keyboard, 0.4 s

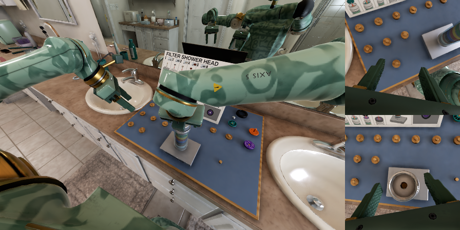R 35 301 267, 12 88 46, 97 0 -25, 78. L -167 287 353, 43 88 19, 41 -1 -91, 64. Base. Camera 494, 0 71 70, 100 0 0

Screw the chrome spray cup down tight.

R> a1 f5 s1 k13 q40 l2
